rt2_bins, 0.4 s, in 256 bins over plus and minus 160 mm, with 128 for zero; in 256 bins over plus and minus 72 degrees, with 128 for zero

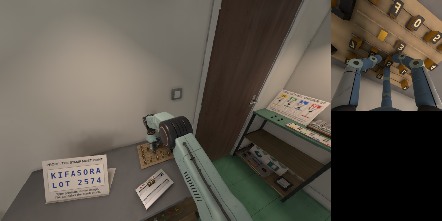R 636 52 38, 0 -7 -100, -1 100 -7, 28, tips 0 -22 147, 20 11 146, -19 11 146. Base. Camera 54 178 726, 80 -31 -52, -36 -93 0

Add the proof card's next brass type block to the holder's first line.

0 128 128 127 128 128 128 220 128 132 128 125 127 128 132 126 128 128 128 128
